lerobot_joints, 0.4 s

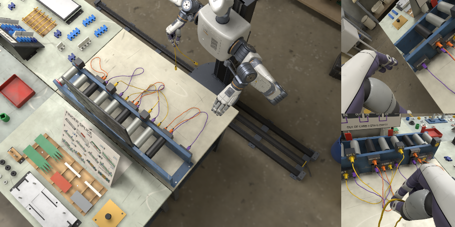R joints 140 33 -80 122 -80 96 -50, 379 -38 366, 24 42 -88, 87 -50 0, 0, tips 14 41 124, 17 50 125, 7 45 63, -10 43 56, -22 42 51. L joints 129 66 -72 91 91 -110 26, 450 399 417, 0 0 -100, -100 0 0, 96, tips 15 12 123, 21 -106 124, 4 -106 125, -13 -107 122, -28 -104 102. Torso joints 572. Base. Camera 1033 758 1880, -22 -31 -93, -76 65 -3
{"right_j1.pos": 140.1, "right_j2.pos": 33.4, "right_j3.pos": -80.2, "right_j4.pos": 122.4, "right_j5.pos": -80.2, "right_j6.pos": 96.2, "right_j7.pos": -49.5, "right_grip.pos": 0, "right_thumb_x.pos": 14.2, "right_thumb_y.pos": 41.3, "right_thumb_z.pos": 124.1, "right_index_x.pos": 16.8, "right_index_y.pos": 50.4, "right_index_z.pos": 125.2, "right_middle_x.pos": 6.6, "right_middle_y.pos": 44.9, "right_middle_z.pos": 62.6, "right_ring_x.pos": -10.1, "right_ring_y.pos": 42.6, "right_ring_z.pos": 56.0, "right_little_x.pos": -21.8, "right_little_y.pos": 42.0, "right_little_z.pos": 50.9, "left_j1.pos": 128.7, "left_j2.pos": 65.6, "left_j3.pos": -71.6, "left_j4.pos": 91.1, "left_j5.pos": 91.2, "left_j6.pos": -110.0, "left_j7.pos": 25.9, "left_grip.pos": 100, "left_thumb_x.pos": 15.1, "left_thumb_y.pos": 12.0, "left_thumb_z.pos": 123.1, "left_index_x.pos": 21.1, "left_index_y.pos": -105.7, "left_index_z.pos": 124.2, "left_middle_x.pos": 4.0, "left_middle_y.pos": -106.2, "left_middle_z.pos": 125.3, "left_ring_x.pos": -12.5, "left_ring_y.pos": -106.9, "left_ring_z.pos": 121.5, "left_little_x.pos": -28.1, "left_little_y.pos": -104.4, "left_little_z.pos": 102.2, "t1.pos": 572.5, "forward.pos": 0.0, "left.pos": 0.0, "turn_left.pos": 0.0}

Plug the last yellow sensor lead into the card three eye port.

{"right_j1.pos": 140.1, "right_j2.pos": 33.4, "right_j3.pos": -80.2, "right_j4.pos": 122.4, "right_j5.pos": -80.2, "right_j6.pos": 96.2, "right_j7.pos": -49.5, "right_grip.pos": 0, "right_thumb_x.pos": 16.3, "right_thumb_y.pos": 52.4, "right_thumb_z.pos": 120.2, "right_index_x.pos": 18.7, "right_index_y.pos": 38.8, "right_index_z.pos": 120.4, "right_middle_x.pos": 6.6, "right_middle_y.pos": 44.9, "right_middle_z.pos": 62.5, "right_ring_x.pos": -10.6, "right_ring_y.pos": 42.1, "right_ring_z.pos": 56.6, "right_little_x.pos": -21.4, "right_little_y.pos": 41.9, "right_little_z.pos": 50.9, "left_j1.pos": 128.7, "left_j2.pos": 65.6, "left_j3.pos": -71.6, "left_j4.pos": 91.1, "left_j5.pos": 91.2, "left_j6.pos": -110.0, "left_j7.pos": 25.9, "left_grip.pos": 100, "left_thumb_x.pos": 15.1, "left_thumb_y.pos": 12.0, "left_thumb_z.pos": 123.1, "left_index_x.pos": 21.1, "left_index_y.pos": -105.7, "left_index_z.pos": 124.2, "left_middle_x.pos": 4.0, "left_middle_y.pos": -106.2, "left_middle_z.pos": 125.3, "left_ring_x.pos": -12.5, "left_ring_y.pos": -106.9, "left_ring_z.pos": 121.5, "left_little_x.pos": -28.1, "left_little_y.pos": -104.4, "left_little_z.pos": 102.2, "t1.pos": 572.5, "forward.pos": 0.0, "left.pos": 0.0, "turn_left.pos": 0.0}
